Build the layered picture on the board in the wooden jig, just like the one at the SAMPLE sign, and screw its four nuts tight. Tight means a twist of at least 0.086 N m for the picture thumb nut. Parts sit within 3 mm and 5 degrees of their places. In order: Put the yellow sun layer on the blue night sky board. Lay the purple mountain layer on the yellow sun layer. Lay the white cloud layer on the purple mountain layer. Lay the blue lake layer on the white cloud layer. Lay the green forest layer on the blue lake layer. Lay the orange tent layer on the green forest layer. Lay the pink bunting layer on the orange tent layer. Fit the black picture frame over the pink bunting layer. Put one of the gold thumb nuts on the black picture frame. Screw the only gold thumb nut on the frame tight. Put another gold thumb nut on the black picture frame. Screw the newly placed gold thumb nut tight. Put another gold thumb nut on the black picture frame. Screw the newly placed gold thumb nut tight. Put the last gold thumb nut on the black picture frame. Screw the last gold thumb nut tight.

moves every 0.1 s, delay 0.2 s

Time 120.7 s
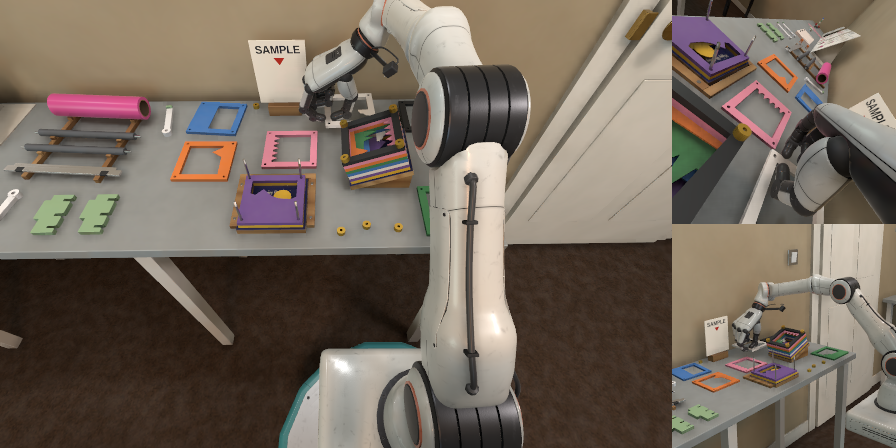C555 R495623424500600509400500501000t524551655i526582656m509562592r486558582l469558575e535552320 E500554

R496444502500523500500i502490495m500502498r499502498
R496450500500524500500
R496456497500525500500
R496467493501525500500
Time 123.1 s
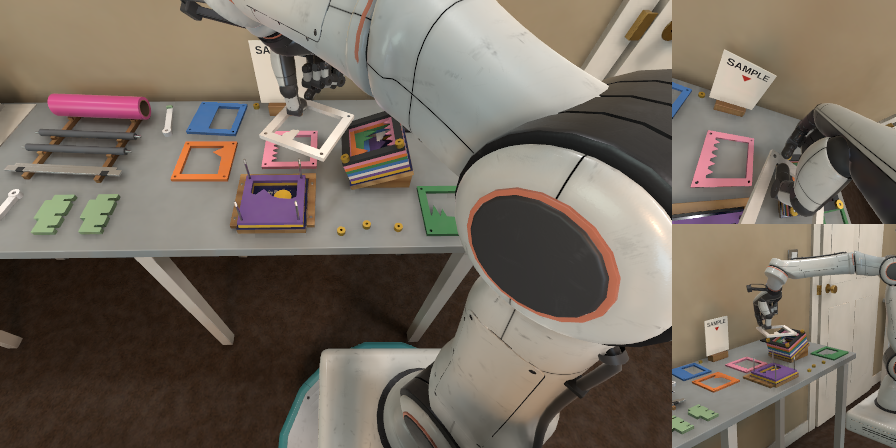C555 R486598386504600499557499582001t524551655i526582656m509564589r485560580l469559573e530530273 E500554

R497510476498525500500
R498509477498525500500
R497509477497525499500
R497509476497526499500
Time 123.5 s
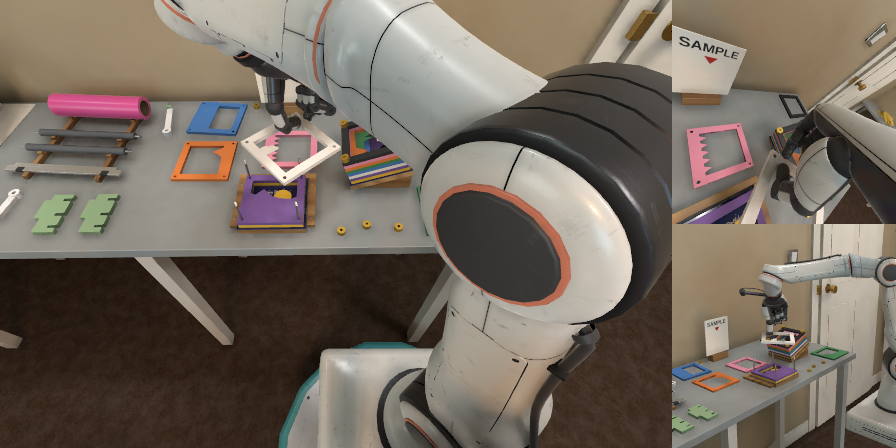C555 R484602376502600498584500555001t524551655i526582656m509564589r485560580l469559573e525531276 E500554

R497510476498526500500
R498511476498525500500
R498513477498524500500
R498516484497517500500
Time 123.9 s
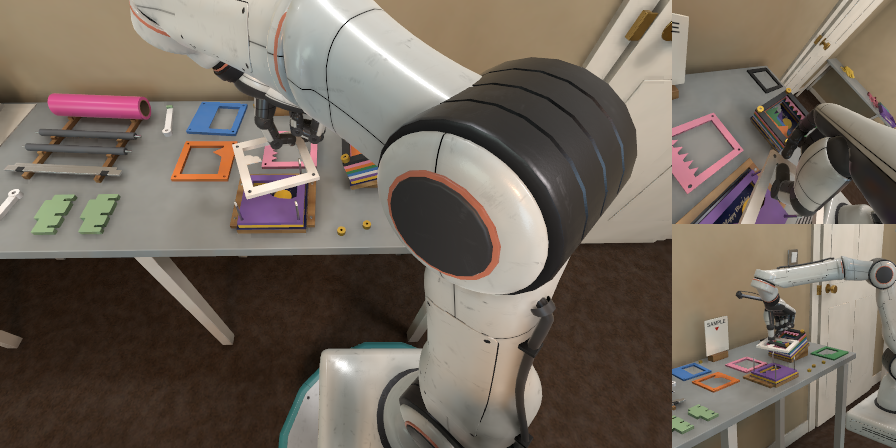C555 R483605366501600497598500518001t524551655i526582656m509564589r485560580l469559573e520533281 E500554

R499517491497509500500
R500511495498504500500
hold
hold
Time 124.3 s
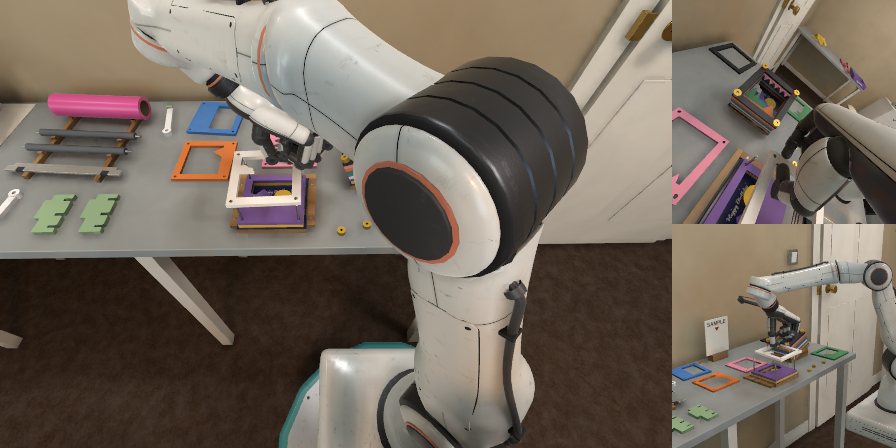C555 R482612361500600496600500501001t524551655i526582656m509564589r485560580l469559573e518534283 E500554

R501500499
R501500500
R501502504499500501500
R501503508498500501500
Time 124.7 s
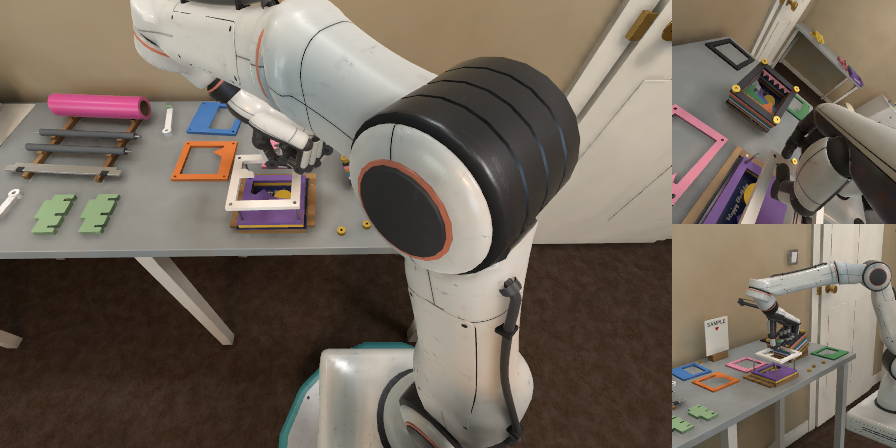C555 R482612362500600495600500501001t524551655i526582656m509564589r485560580l469559573e518534283 E500554

R501504510497501501500
R501504510
R501505507499500500500
R501505503
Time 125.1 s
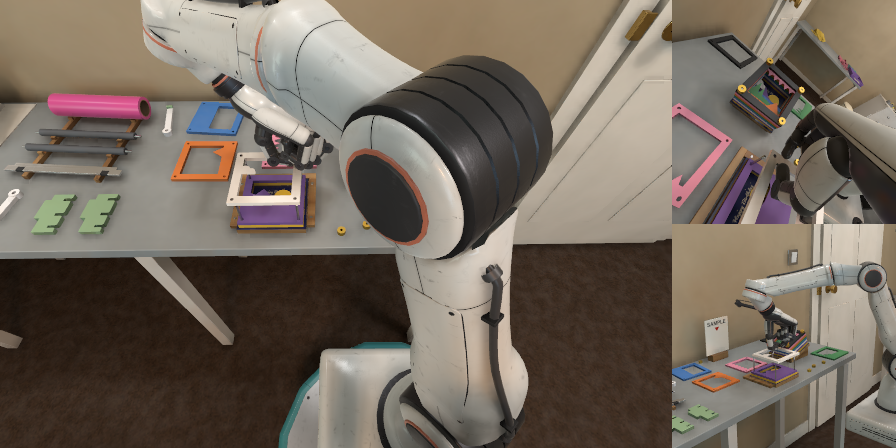C555 R482614365499600492600501500001t524551655i526582656m509564589r485560580l469559573e516536287 E500554

R501502501
hold
hold
hold
R501501499
